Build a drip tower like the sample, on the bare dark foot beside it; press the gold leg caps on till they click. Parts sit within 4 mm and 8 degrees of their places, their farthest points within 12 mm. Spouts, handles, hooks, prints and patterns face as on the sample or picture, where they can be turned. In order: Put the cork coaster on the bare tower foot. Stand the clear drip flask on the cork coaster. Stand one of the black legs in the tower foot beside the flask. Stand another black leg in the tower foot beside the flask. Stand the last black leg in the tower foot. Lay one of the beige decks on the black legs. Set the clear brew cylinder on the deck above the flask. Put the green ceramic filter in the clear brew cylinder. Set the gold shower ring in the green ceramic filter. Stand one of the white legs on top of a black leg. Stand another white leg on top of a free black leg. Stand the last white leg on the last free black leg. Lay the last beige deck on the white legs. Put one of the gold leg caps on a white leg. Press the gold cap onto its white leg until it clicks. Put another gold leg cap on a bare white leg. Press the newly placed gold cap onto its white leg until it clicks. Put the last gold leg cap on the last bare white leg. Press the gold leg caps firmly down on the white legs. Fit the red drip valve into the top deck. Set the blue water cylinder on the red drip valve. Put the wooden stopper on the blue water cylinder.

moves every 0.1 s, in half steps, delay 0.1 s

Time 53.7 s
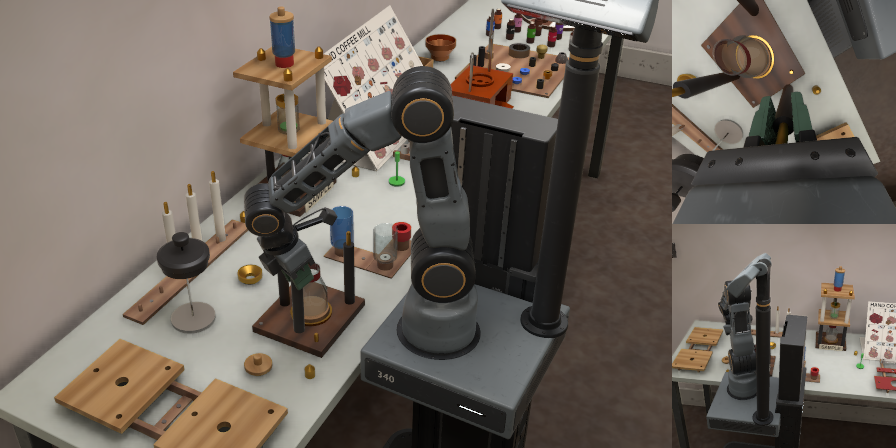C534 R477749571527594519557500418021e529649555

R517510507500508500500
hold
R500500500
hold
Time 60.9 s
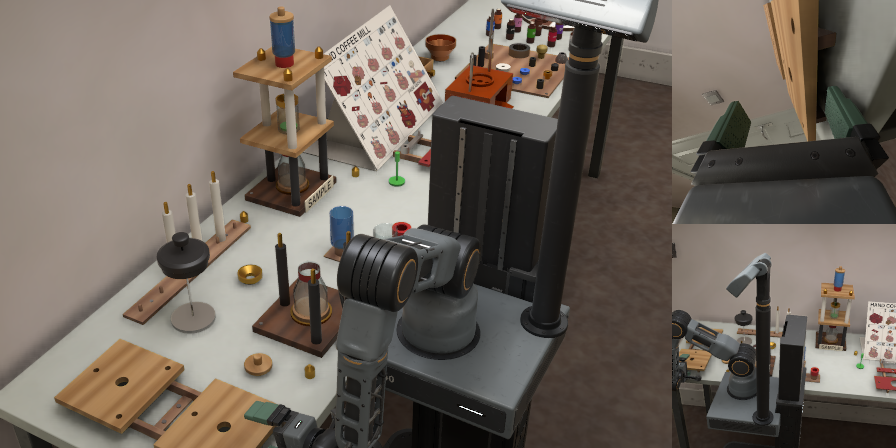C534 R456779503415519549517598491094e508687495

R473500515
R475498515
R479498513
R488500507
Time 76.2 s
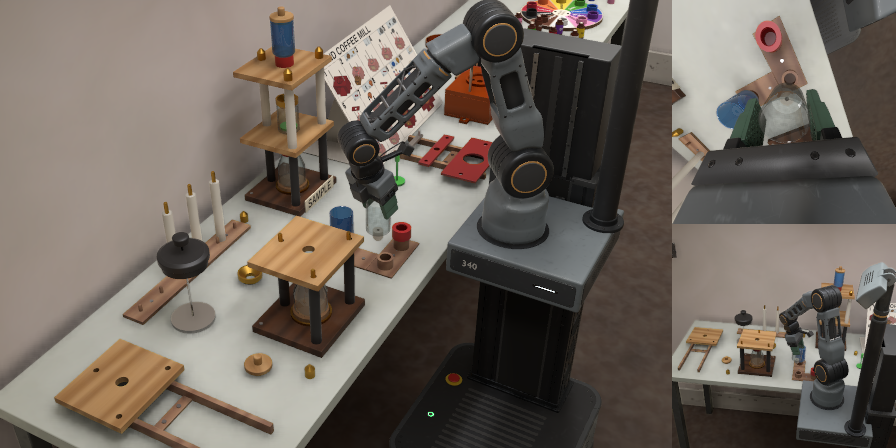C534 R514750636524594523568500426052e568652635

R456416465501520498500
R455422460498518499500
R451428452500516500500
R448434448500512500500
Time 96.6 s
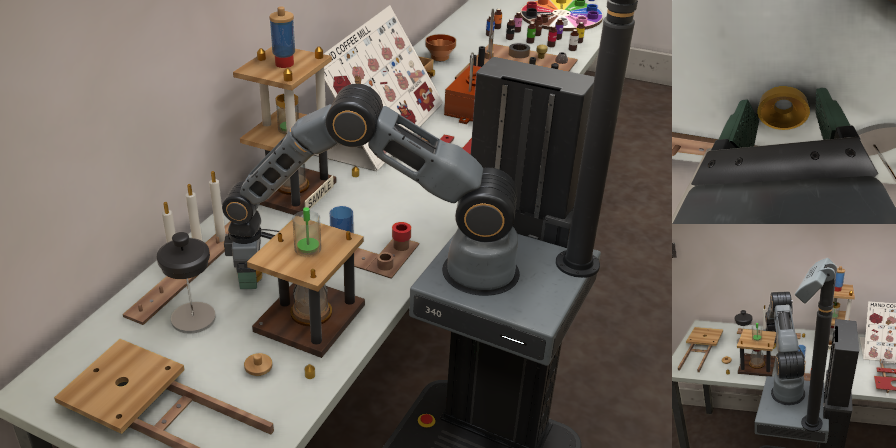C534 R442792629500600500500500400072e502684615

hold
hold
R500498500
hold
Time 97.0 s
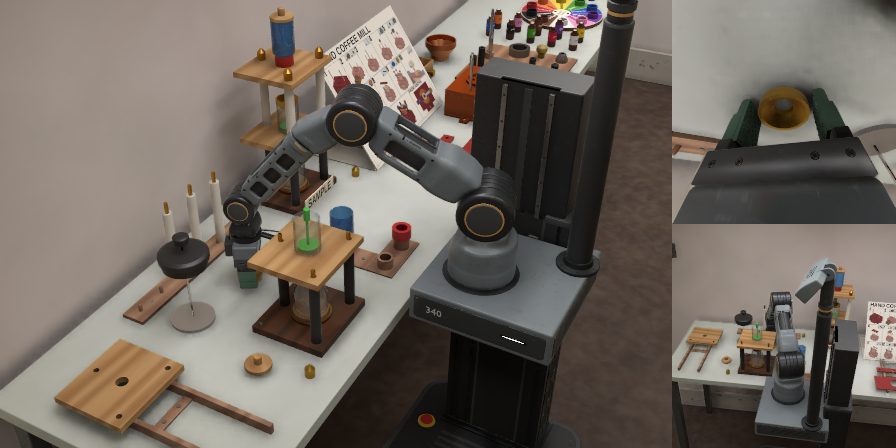C534 R442792629499600500500500400061e502684615

hold
hold
R500500500500500500495
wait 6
R502486501
R503474507
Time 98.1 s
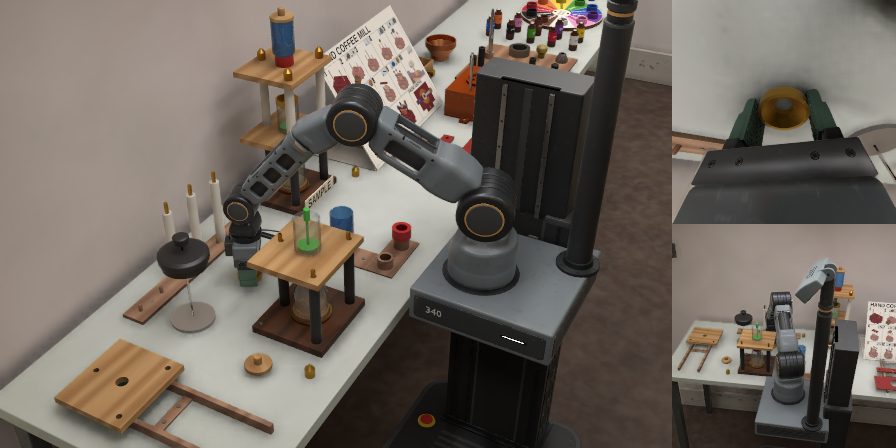C534 R442792629499600500500500400054e502684615

R510464524500494500500
R520456542498488499500
R529436546498484499500
R532416534500480500500
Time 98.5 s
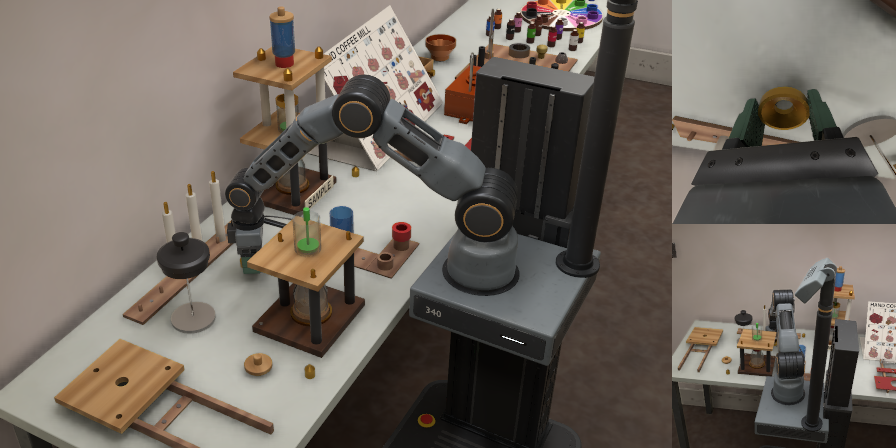C534 R444785635499600500505500400054e506679617

R531404514503480499500
R530402499501482498500
R527400485500486500500
R526402472500490500500
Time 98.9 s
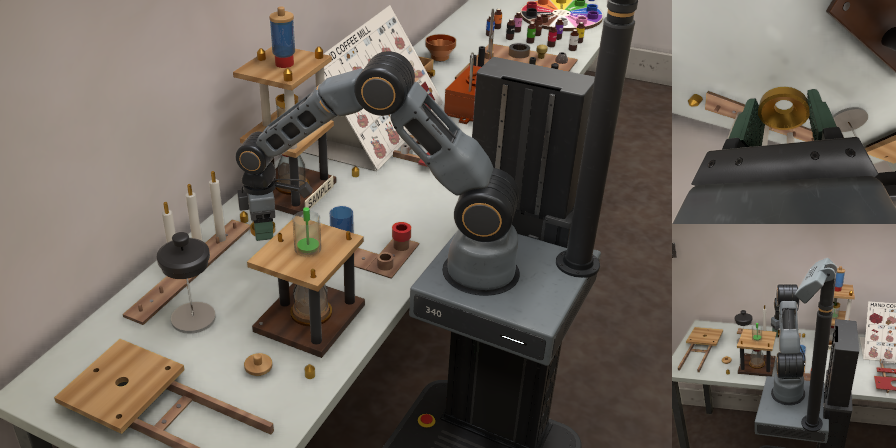C534 R451765639499600500519500402054e518667616

R527404460500492500500
R528410456
R529412447
R529414440498504499500
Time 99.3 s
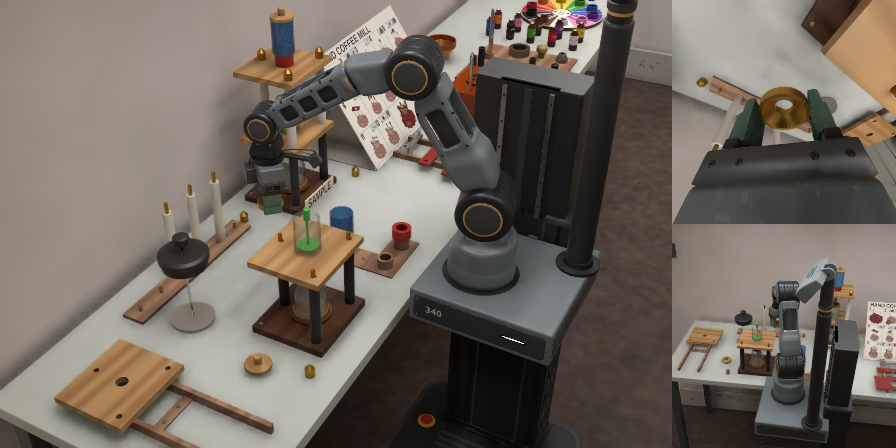C534 R457744631498600500525501403054e531658609

R531422434498508499500
R534428429500512500500
R537436424501516498500
R542448420499518497500
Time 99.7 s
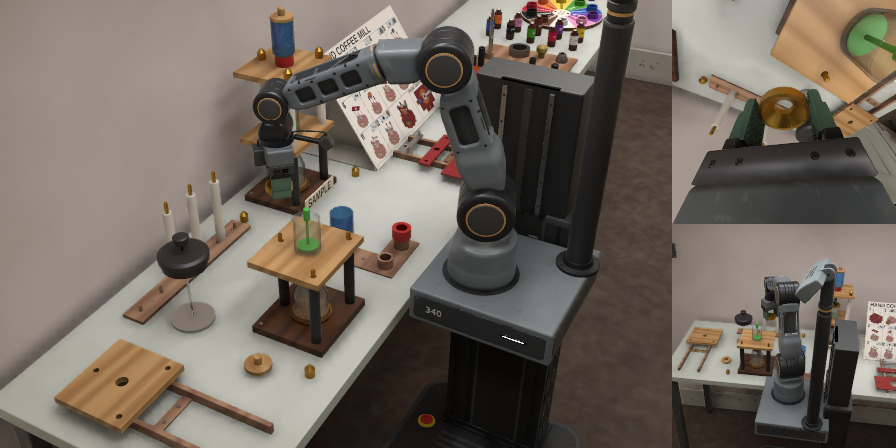C534 R463726617498600500520501402054e545652603

R548466416498520499500
R549484417498520499500
R540502438500516500500
R527514460500512500500
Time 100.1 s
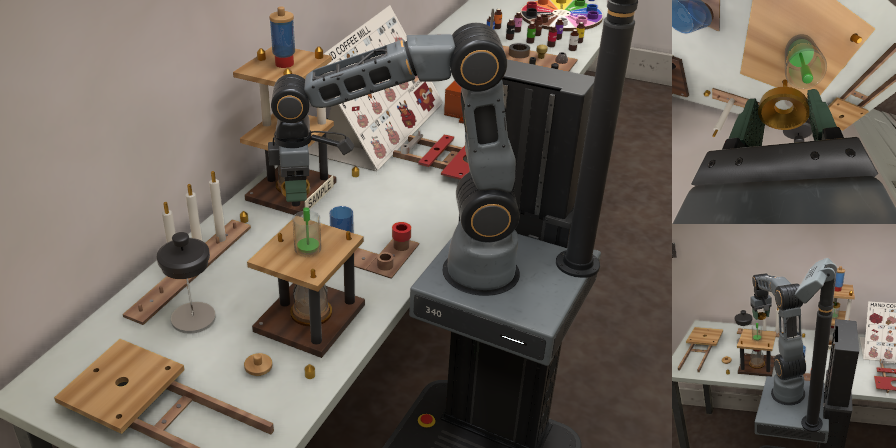C534 R473718599499600500506501400054e557649600

R512512482
hold
hold
R500500500500502500500
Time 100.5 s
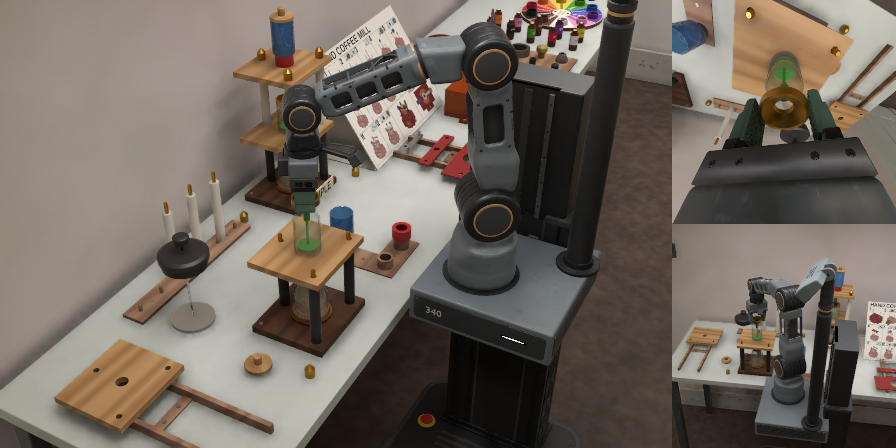C534 R477720594499600501501501400054e560649599

hold
hold
hold
R500504500
R500512500
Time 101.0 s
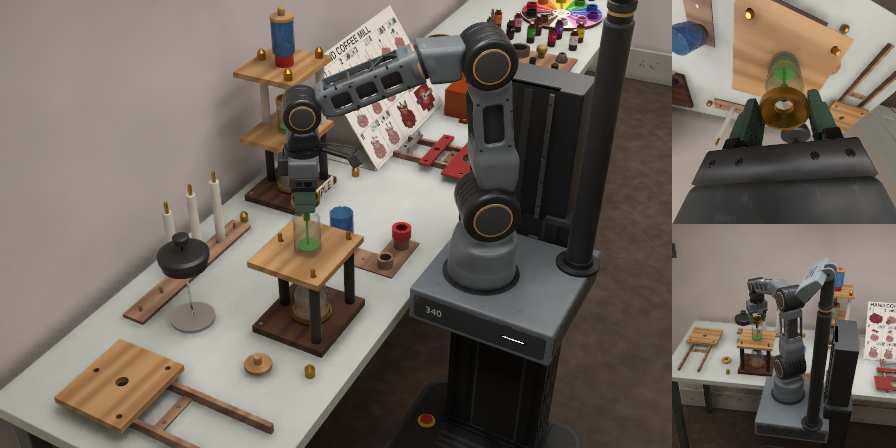C534 R477720594499600501500501400054e560649599

R500518500
R500526500
R500534500
R500532500
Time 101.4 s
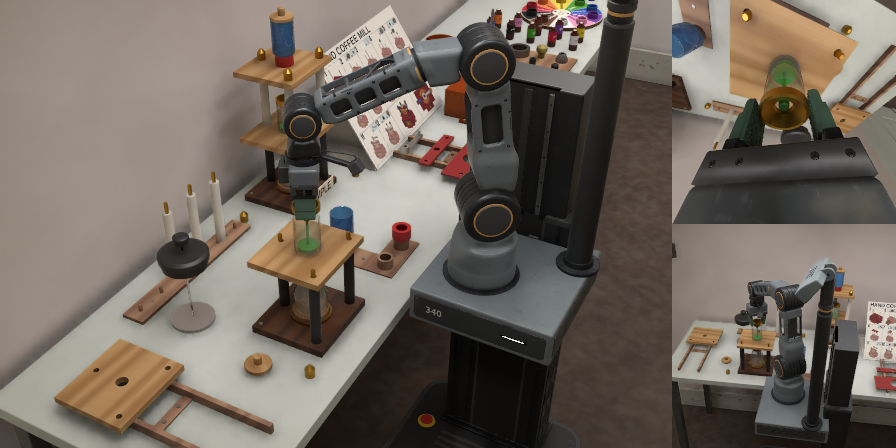C534 R477725594499600501500501400054e559649599

R500526500
R500514500
hold
hold
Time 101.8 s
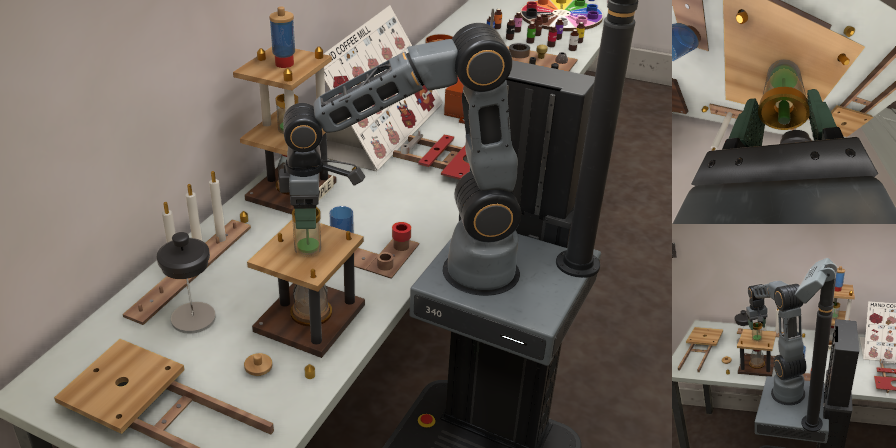C534 R477729594499600500500500400054e557649599

R500502500
R500500500500500500511
hold
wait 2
R500496500
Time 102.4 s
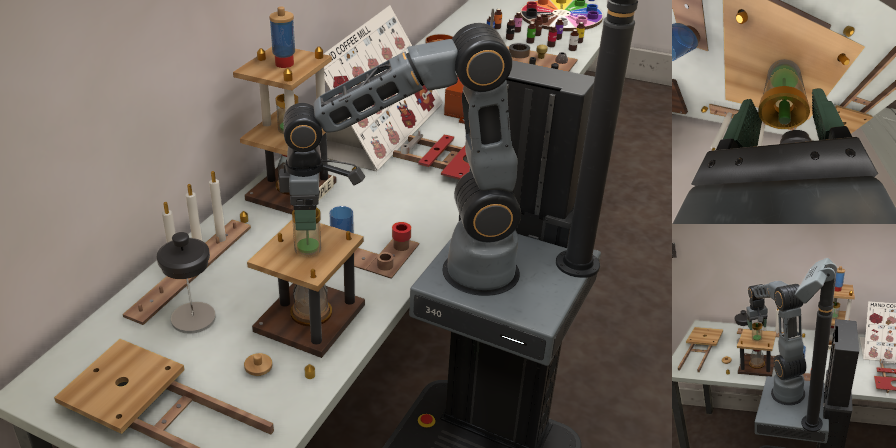C534 R477729594499600500500500400065e557649599

R500484500
R499470502
R489462502500502500500
R472462505501504503500
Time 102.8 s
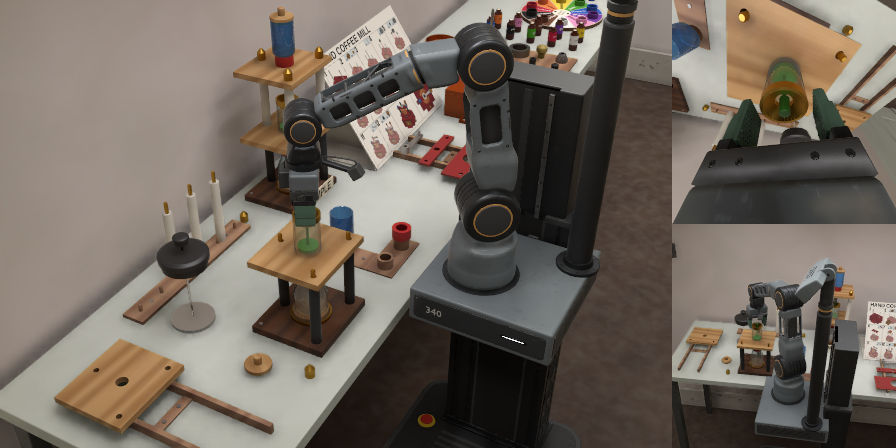C534 R477726594499600500500500400065e558649599

R441470515501508506500
R419480527502510508473
R410502536502512511500
R411520541501512513500
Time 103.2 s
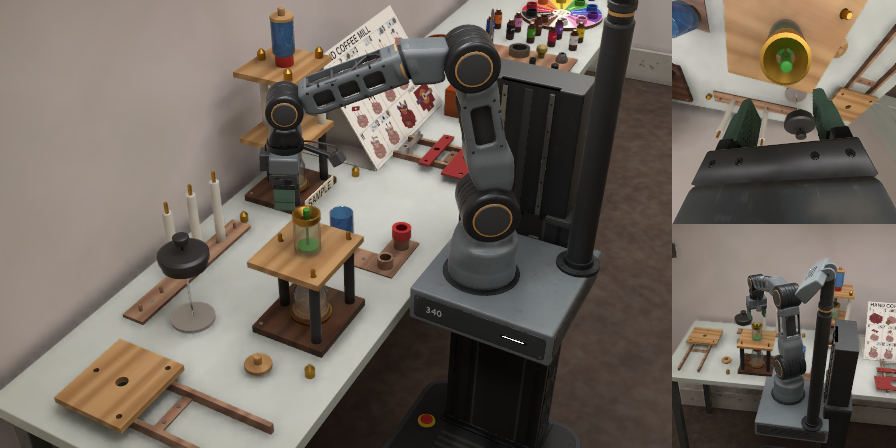C534 R468719597496600501496500400065e551650599

R415532546501512513500
R417538550503510514500
R419538551503510514500
R418536553503508514500
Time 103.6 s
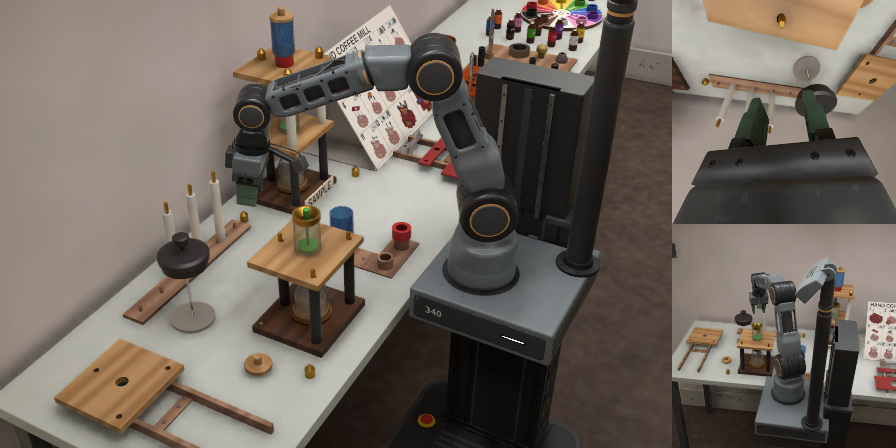C534 R446725608486599503486501401040e536655601

R418534553504508512500
R418530553502508511500
R415526551501506513500
R413524550503506514500
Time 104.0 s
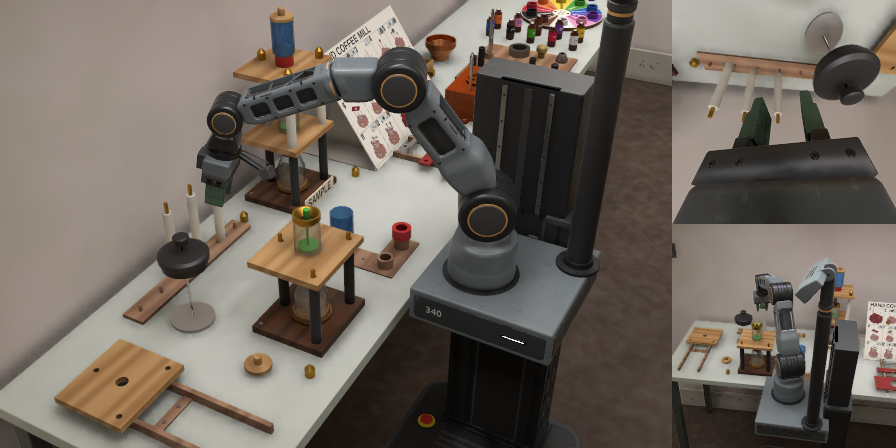C534 R428732620478597506479501402038e521663606

R414524548503506514500
R416522545501504513500
R437518532500502510500
R460514519503502507500
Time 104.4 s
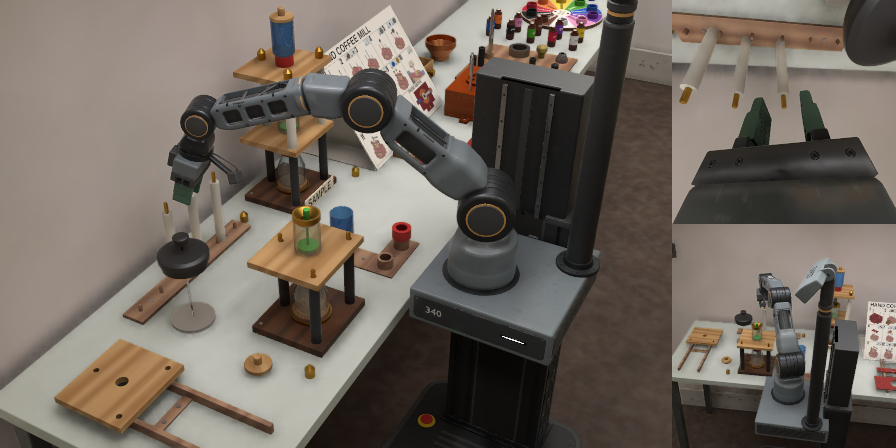C534 R410737630470595508475500403038e507676611

R482506509502502504500
hold
hold
R501500498
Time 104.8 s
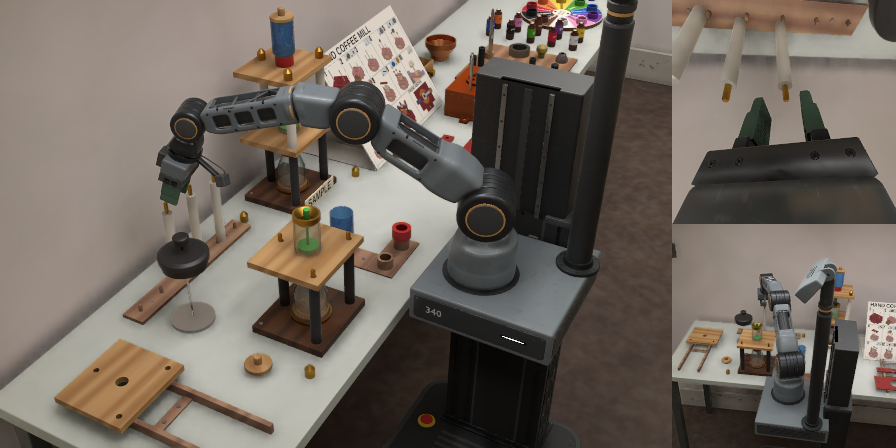C534 R404739633467594509474500403038e503682612

R498504499
R494516501
R489534502
R481552504
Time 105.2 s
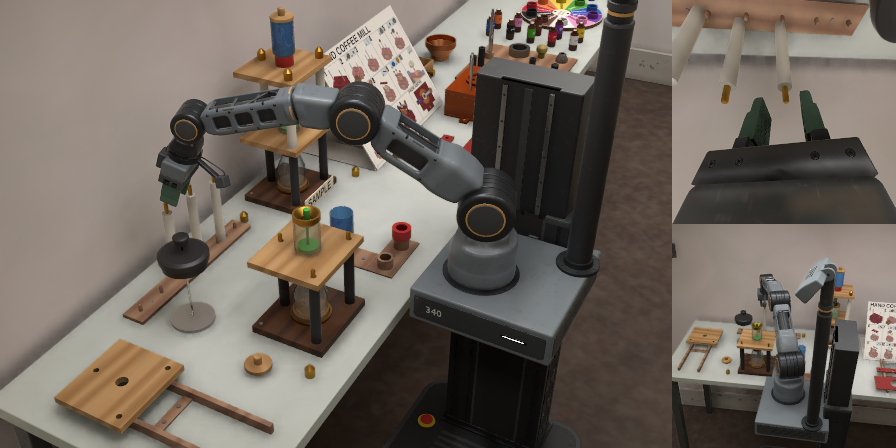C534 R404741633467594509474500403038e503682612

R477564506
R478562507
R482552505
R489536502
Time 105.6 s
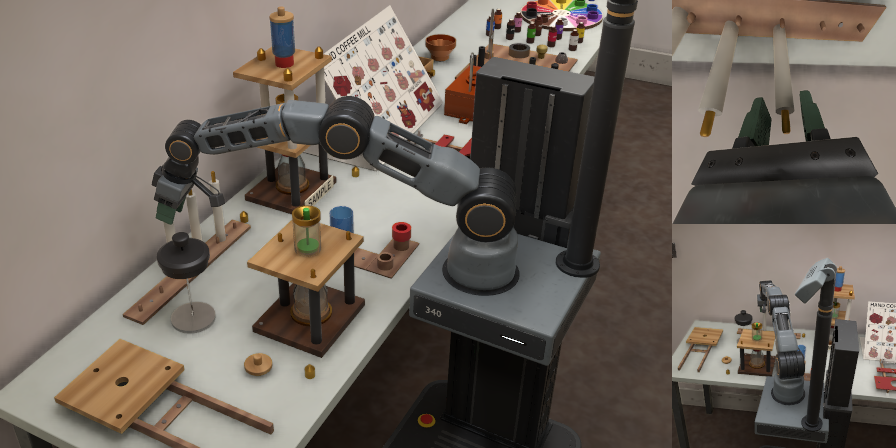C534 R399754635467594509474500403038e498691613

R492524502
hold
hold
R500500500499500502462
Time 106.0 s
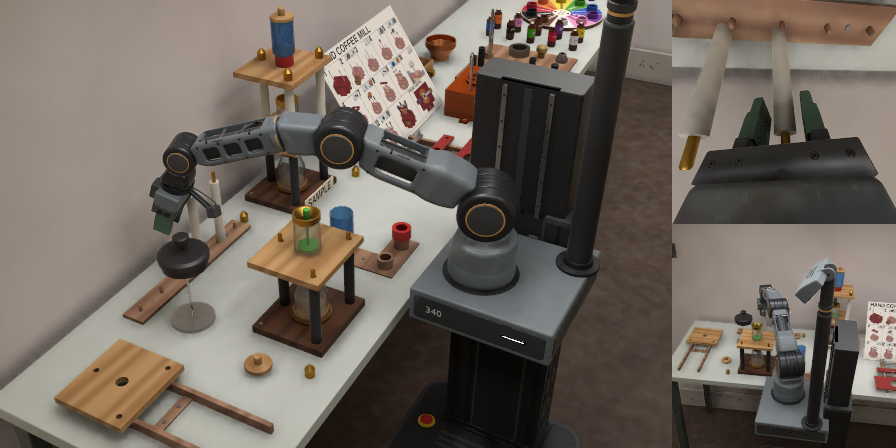C534 R397760635467594509474500403038e495696614

hold
hold
hold
hold
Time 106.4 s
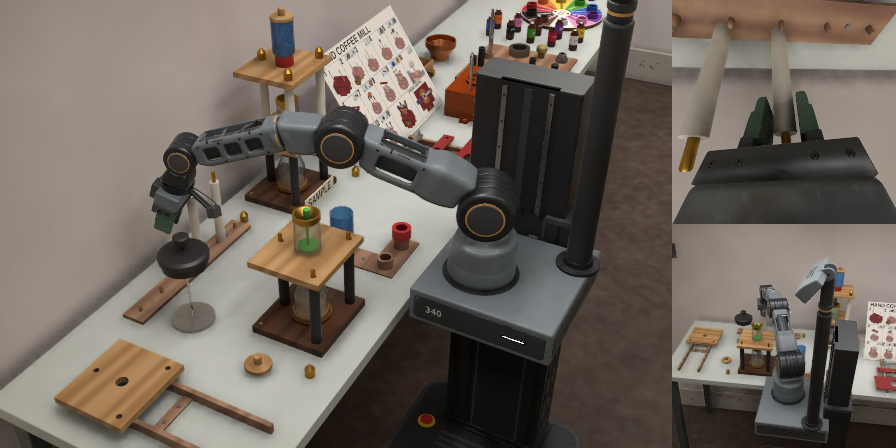C534 R397760635466594508474499403026e496696614

hold
hold
hold
R500480500
R503462499
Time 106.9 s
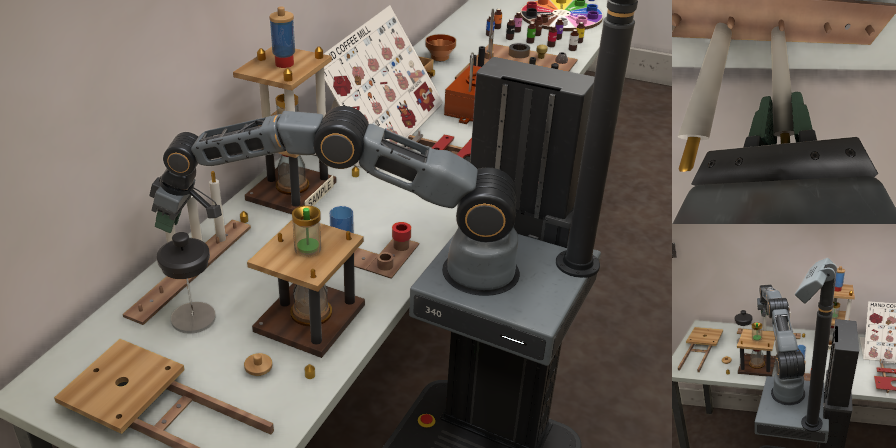C534 R397759635467594508474499403021e496696614

R514448493
R531442487501502498500
R550432476500504500500
R566432467500506500500
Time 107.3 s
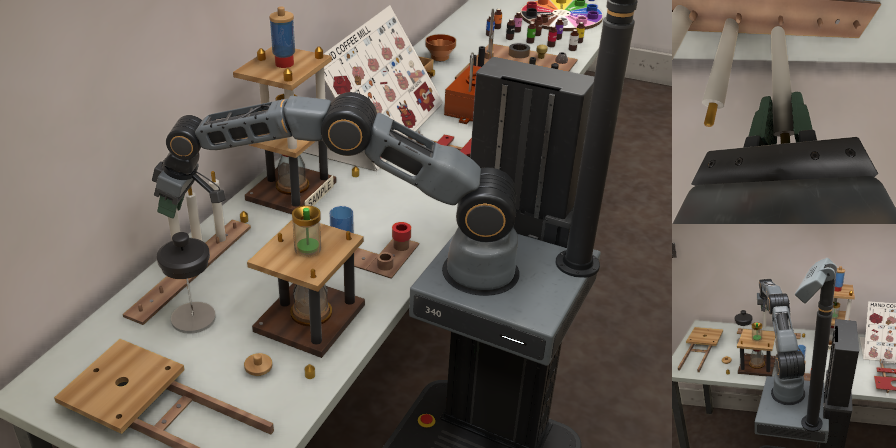C534 R402747633467594509473500404021e499688613

R575434461
R575436457499504497500
R574436451
R572436448500502500500
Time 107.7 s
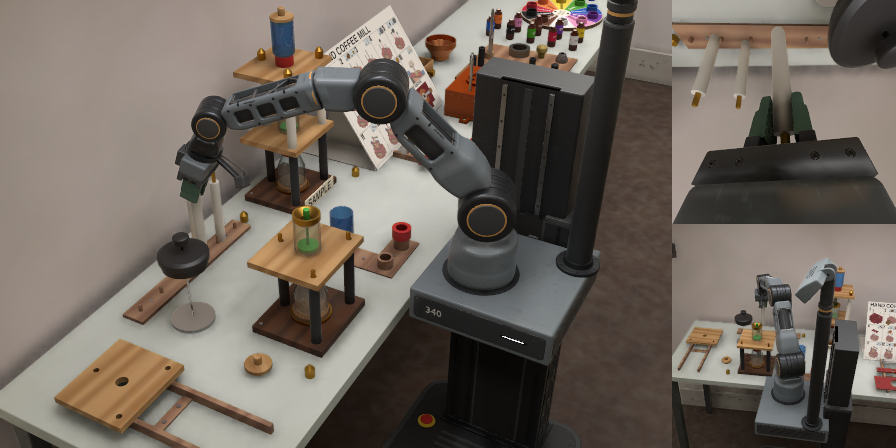C534 R418732624467594510470500405021e514669607

R569438445
R568440442
R568444440
R568446435498498499500
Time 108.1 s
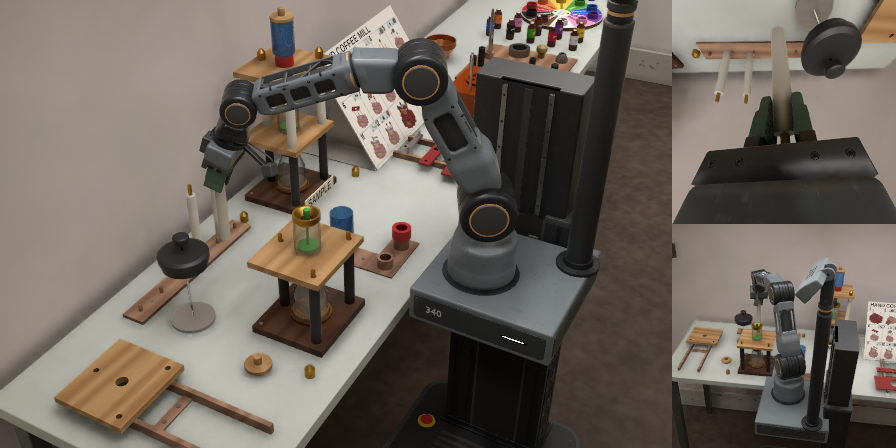C534 R433719611466594511470500405021e531657602

R568450433499496497500
R567456430499496497500
R571464428498496499500
R574472427500494500500
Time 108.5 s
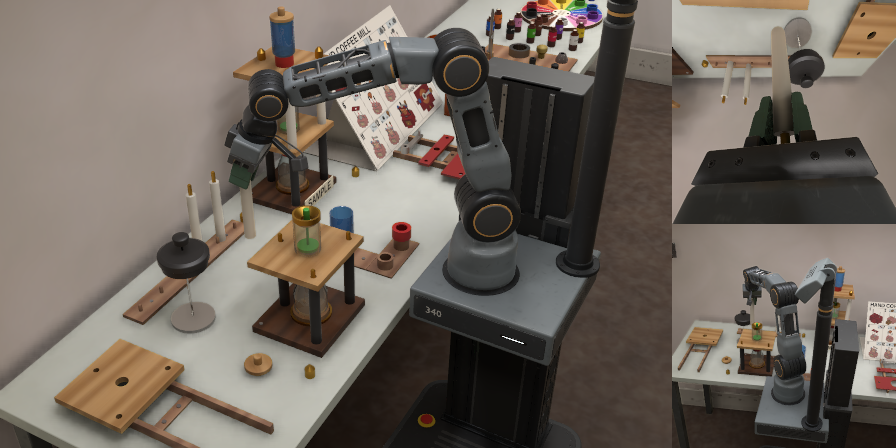C534 R448708596467594509472500404021e547651598

R577482426
R580494429
R583506435
R580516443
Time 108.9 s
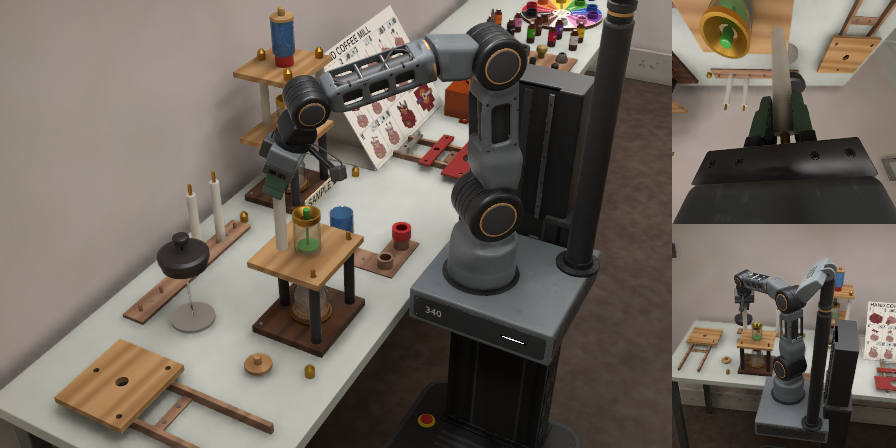C534 R466705580466594509474500403021e562649599

R563520458
R541518475
R518510488
R505504496
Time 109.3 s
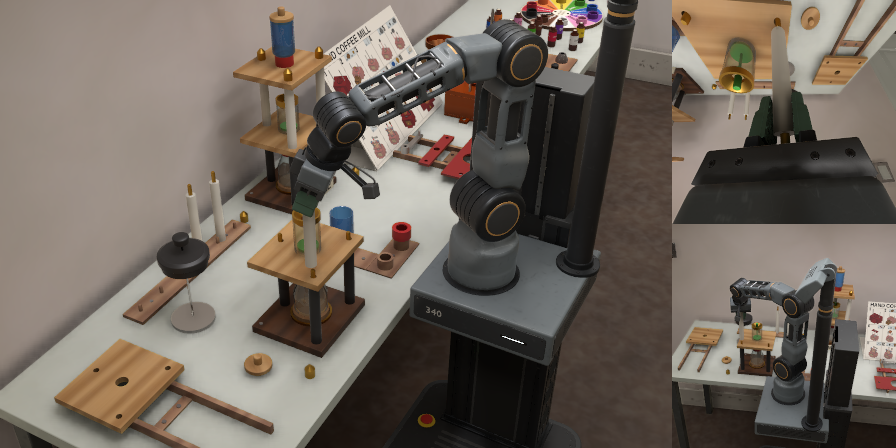C534 R478709572466594509474500403021e571649602

hold
hold
R498500499
R498504499
R500512500
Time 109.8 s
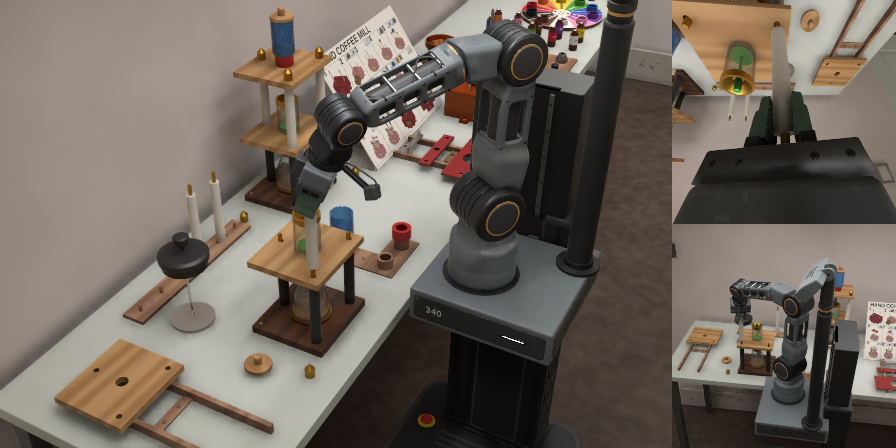C534 R478710572466594509474500403021e571649602

R500518500
R500520500
R500522500
R500524500
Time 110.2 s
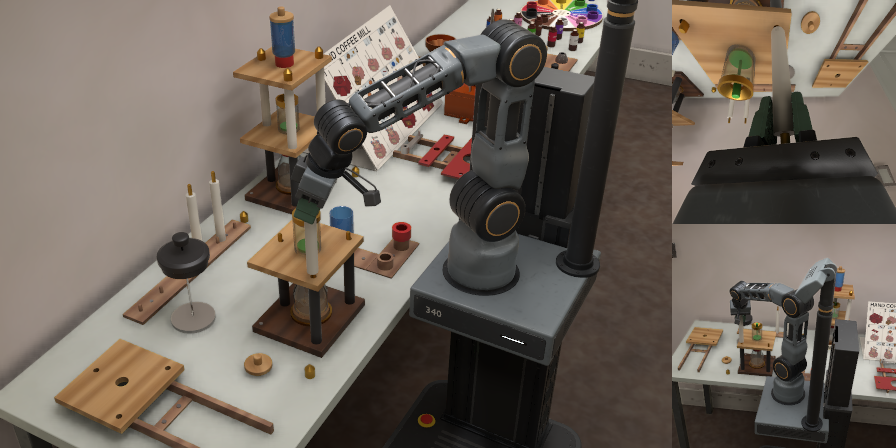C534 R478713572466594509474500403021e571649602

R498530499
R497530501
R499528502
R499530502
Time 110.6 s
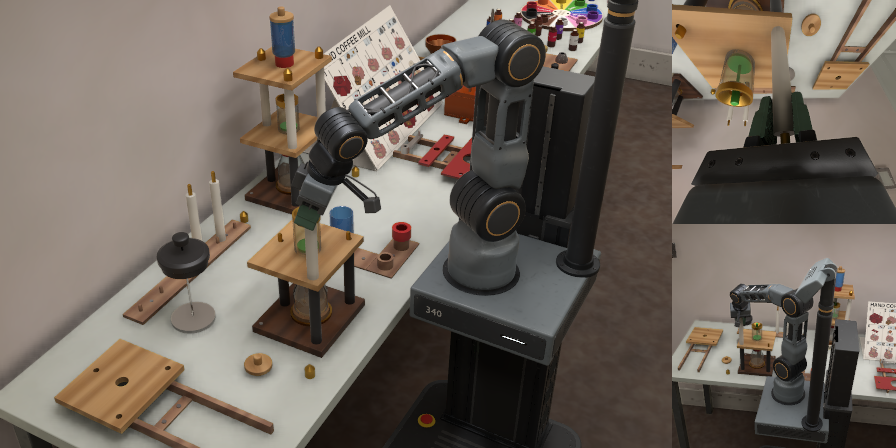C534 R478716572466594509474500403021e570649601

R497534501
R497538501
R497540501
R496542502
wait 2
R500522500
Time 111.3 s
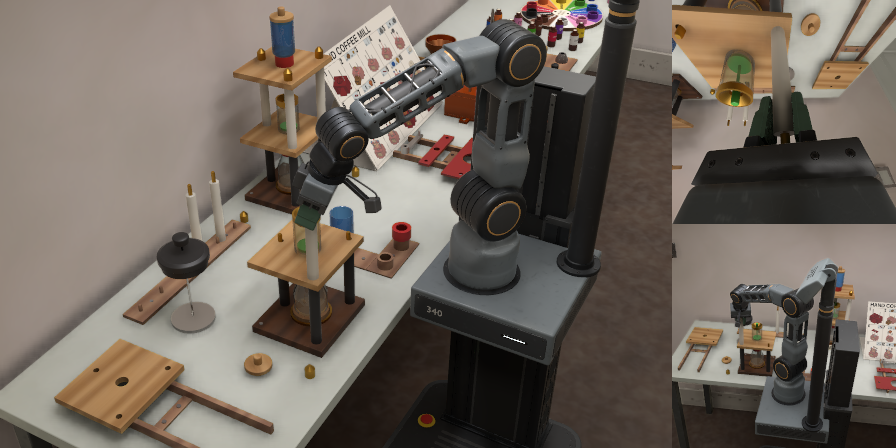C534 R478716572466594508474499403021e570649601

R500504500501500498510
R500500500
R502500501
hold
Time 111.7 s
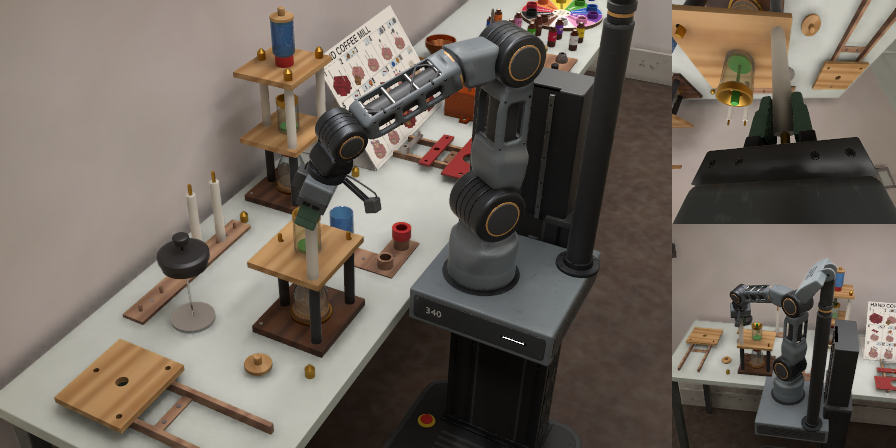C534 R478716572466594509474500403022e571649602

hold
hold
R501496498
R507482497
R512464496
